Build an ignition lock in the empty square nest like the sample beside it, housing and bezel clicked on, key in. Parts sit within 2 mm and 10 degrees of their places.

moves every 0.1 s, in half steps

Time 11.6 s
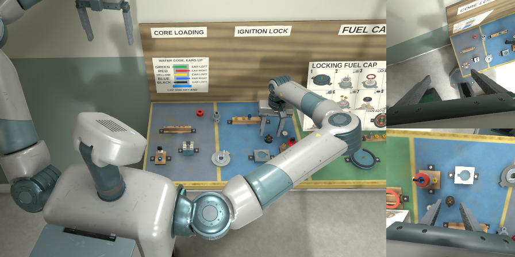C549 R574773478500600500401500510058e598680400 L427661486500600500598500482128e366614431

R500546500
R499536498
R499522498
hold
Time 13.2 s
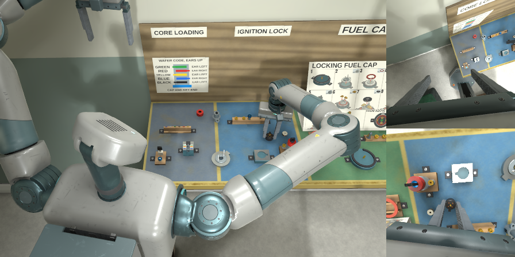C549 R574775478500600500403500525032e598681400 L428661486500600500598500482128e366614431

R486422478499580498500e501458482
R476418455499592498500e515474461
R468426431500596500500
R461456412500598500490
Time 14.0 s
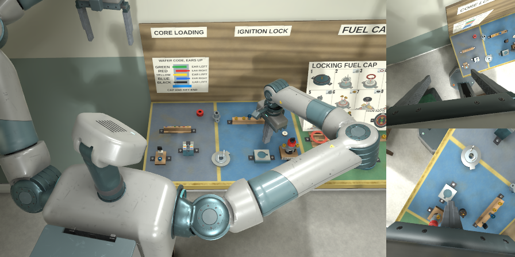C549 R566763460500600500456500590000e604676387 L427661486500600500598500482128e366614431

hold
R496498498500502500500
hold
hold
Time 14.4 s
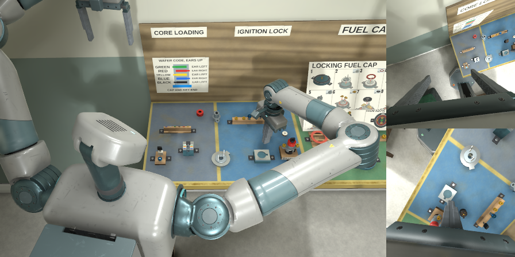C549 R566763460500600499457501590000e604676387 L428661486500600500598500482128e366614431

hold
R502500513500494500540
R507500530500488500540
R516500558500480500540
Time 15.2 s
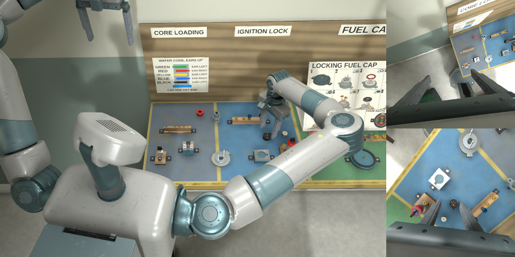C549 R571767478500600499442501581058e598678398 L427661486500600500598500482128e366614431

R514572545503480500500
R506570521503486500500
R502558506
R498540501
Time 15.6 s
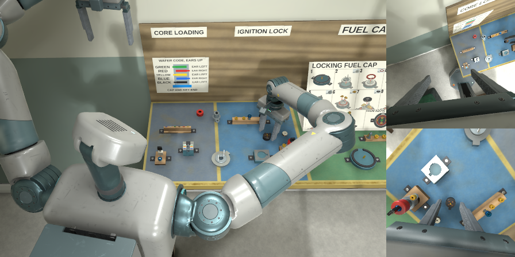C549 R573778482499600499436500577058e596683404 L428661486500600500598500482128e366614431

R499524498
hold
hold
hold
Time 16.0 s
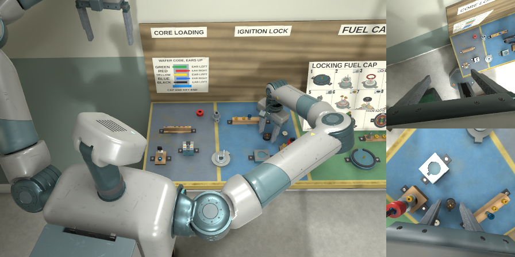C549 R573781482500600500436500576058e596685404 L427661486500600500598500482128e366614431

R499498498500500500460
R499498498500500500460
R497498500500500500460
R497496500502500499467
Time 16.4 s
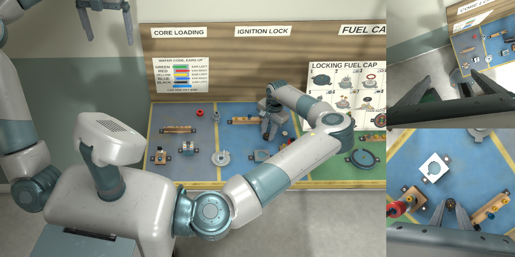C549 R573781482500600500436500576032e596685404 L427661486500600500598500482128e366614431

hold
R499488498
R498478497500502500500
R494466489500512500500
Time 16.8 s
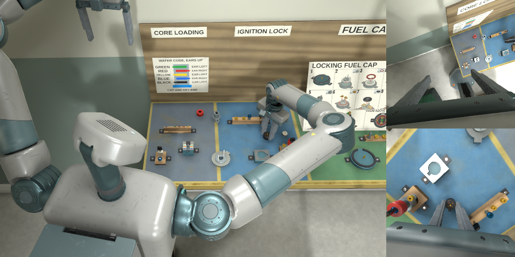C549 R573779482500600500436500577032e596684404 L428661486500600500598500482128e366614431

R490460477499524498500
R483458455499538498500
R475456434500548500500
R468460411498554501500e527474442
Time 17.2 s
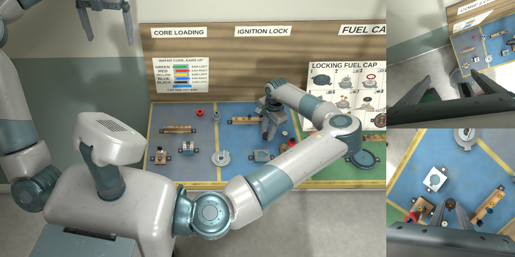C549 R570772475500600501454500589032e599681399 L427661486500600500598500482128e366614431

R464464399498556501500e527474437
R465474401498556501500e525486441
R467484410498556501500e525504446
R474496432498550501500e521520459
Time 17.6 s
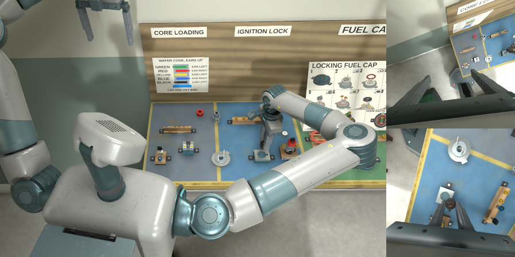C549 R565769459500600501484499599032e603678388 L427661486500600500598500482128e366614431

R482506453498542501500e513522478
R489506473498528501500e507516490
R495504486
hold
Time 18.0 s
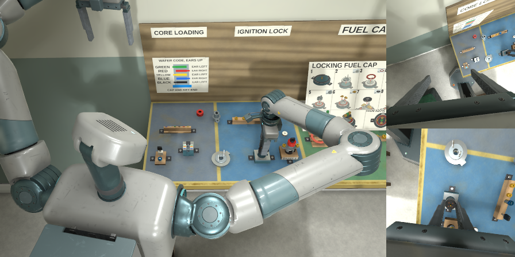C549 R563770455499600500499500600032e606681384 L428661486500600500598500482128e366614431

hold
hold
R499506498501500492500
R502512499501500484500
R502518499501498482500
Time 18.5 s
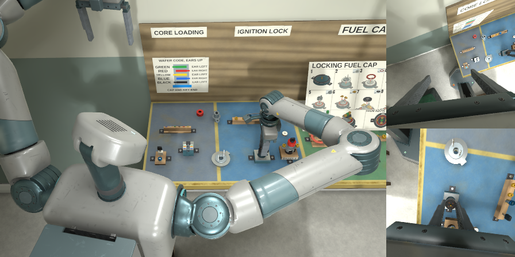C549 R564771455503600500499500600032e605680385 L428661486500600500598500482128e366614431

R502518499500498483500
R500516497500500487500
R499514498
R496510498
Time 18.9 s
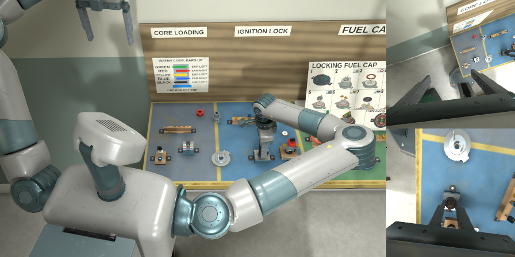C549 R564774455511599500499500600032e604680389 L427661486500600500598500482128e366614431

R494506499
R492502499500500503500
R490500497499500506500
R493500498500500510500
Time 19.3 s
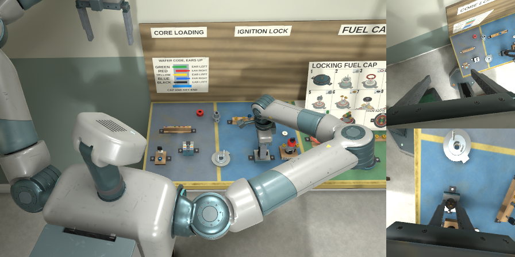C549 R563775455510600500499500600032e604681389 L427661486500600500598500482128e366614431

R496500498500500513500
R497500500501500514500
R499502498501500514500
R499502498
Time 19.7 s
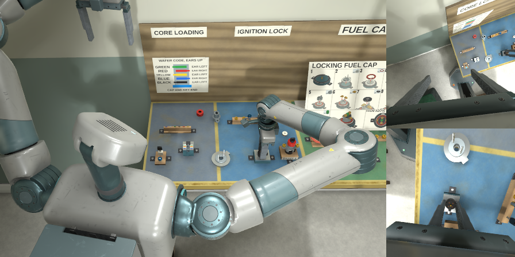C549 R563776455503600500499500600032e605683386 L428661486500600500598500482128e366614431

R499504498
hold
hold
hold
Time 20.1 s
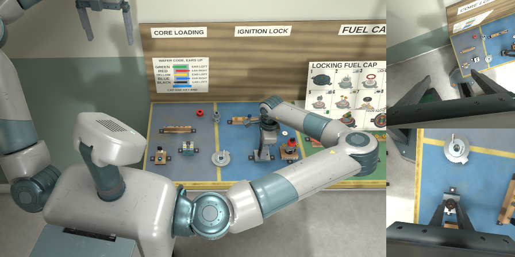C549 R563776455500600500499500600032e606683385 L427661486500600500598500482128e366614431

R499500498500500500514
hold
hold
hold
R499494498
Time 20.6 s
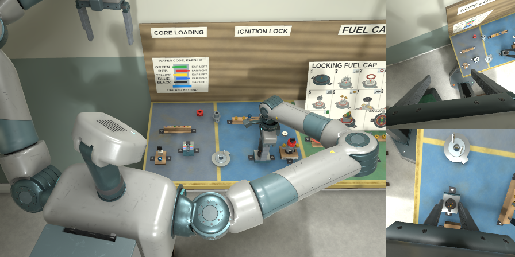C549 R563777455500600500499500600045e606684385 L428661486500600500598500482128e366614431

R499488498
R497482500
R497472500
R499462498
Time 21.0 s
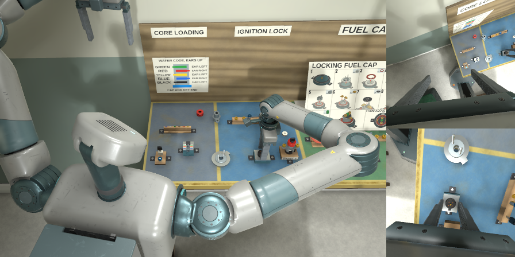C549 R563775455500600500499500600045e606683385 L428661486500600500598500482128e366614431

R502446503
R510432510e496474498
R525416526e492466503
R537410542e488464511
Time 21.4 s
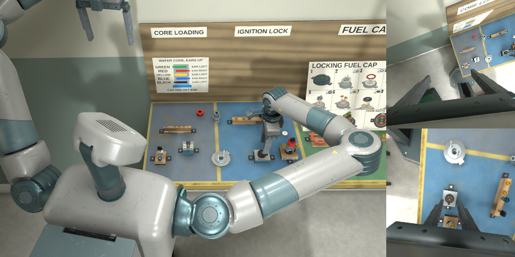C549 R565765457500600500499500600045e605679384 L428661486500600500598500482128e366614431

R553412560e484468522
R564422572e480472533
R573440580e477482545
R580458585e472488556
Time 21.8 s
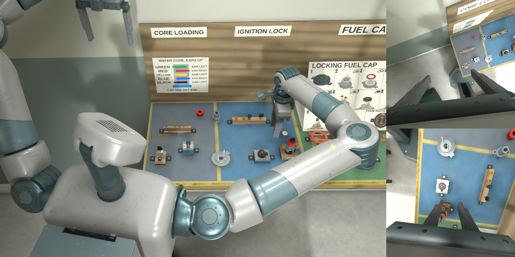C549 R575752468500600500499500600045e603674388 L427661486500600500598500482128e366614431

R581486587e470498563
R580514585
R570550575
R559578561
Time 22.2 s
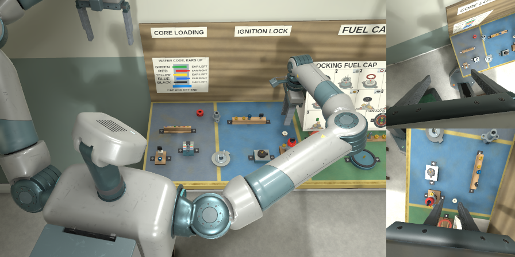C549 R588753482499600499499501600045e598675398 L427661486500600500598500482128e366614431

R541592541
R524592525
R511576512
R504556505
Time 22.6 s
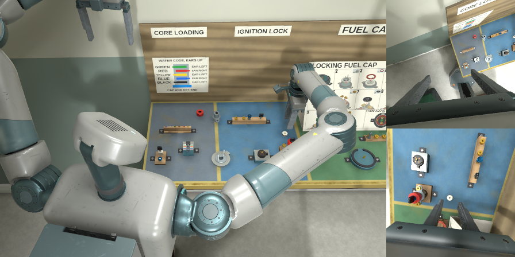C549 R594767487500600499499501600045e596683404 L428661486500600500598500482128e366614431

R500532500
hold
hold
hold
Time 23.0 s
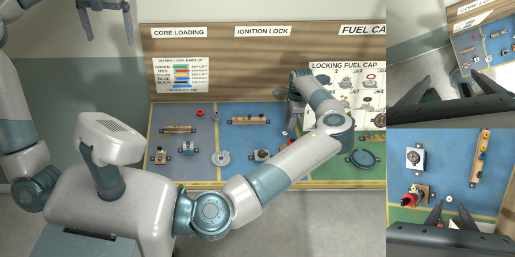C549 R594772488500600500499500600045e596685404 L427661486500600500598500482128e365614431

hold
R494510495
R491522492
R492536489
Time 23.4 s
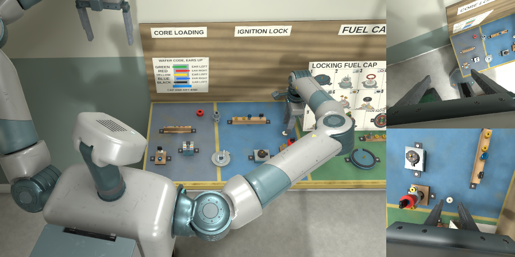C549 R593774487500600500499500600045e597686404 L427661486500600500598500482128e366614431

R493542490
R495540494
R496534495
R498522497
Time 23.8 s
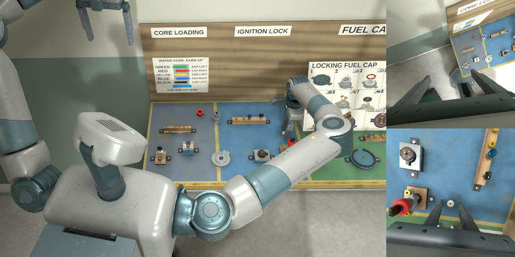C549 R593781486500600500499500600045e597689404 L428661486500600500598500482128e366614431

R498512497
R497504500
hold
hold
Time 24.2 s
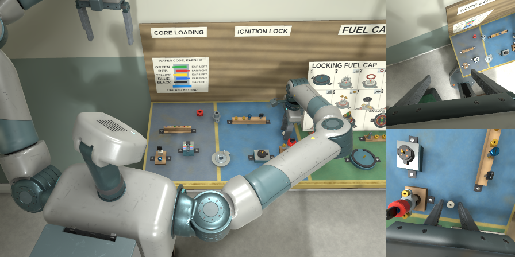C549 R593782486500600500499500600045e597690404 L427661486500600500598500482128e366614431

R499496498500500500460
R499496498500500500460
R499496498500500500475
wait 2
R496488498
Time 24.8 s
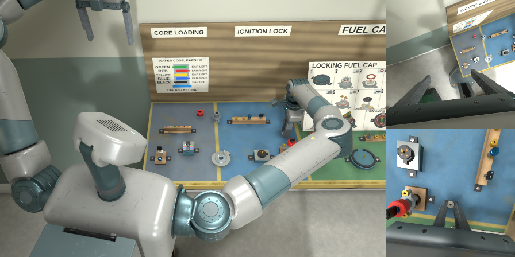C549 R593782486500600500499500600020e597690404 L428661486500600500598500482128e366614431

R498476497
R498462497500498500500
R496450495500496500500
R492430493500492500500e498464497
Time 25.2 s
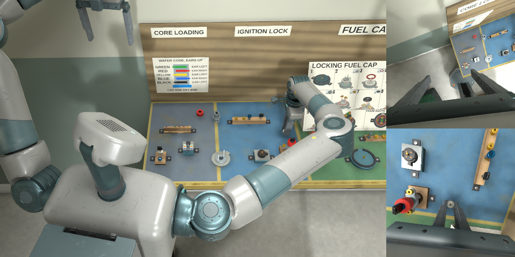C549 R593777486500600500498500600020e597688403 L428661486500600500598500482128e366614431

R489412488500488500500
R480394480500486500500
R470388467500484500500
R455392454500484500500
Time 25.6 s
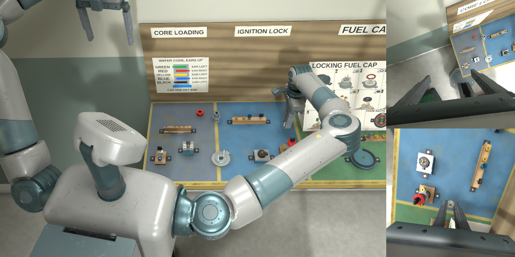C549 R590762484500600500491500600020e598680399 L427661486500600500598500482128e366614431

R444402442498484501500
R433422428498484501500
R423444418498484501500
R418474412497484500500
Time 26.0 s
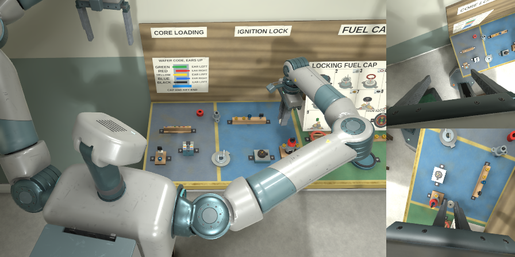C549 R581749473500600501482499598020e602674390 L427661486500600500598500482128e366614431

R415502411497484500500e517496457
R419536416498484501500e514508469
R428562424498484501500
R445580441498484501500
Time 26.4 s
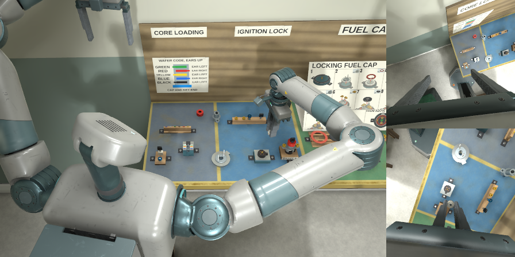C549 R568752460501600500473500596020e605675384 L427661486500600500598500482128e366614431

R461582459498484501500
R478568477500488503500
R486552488501490502500
R492530493
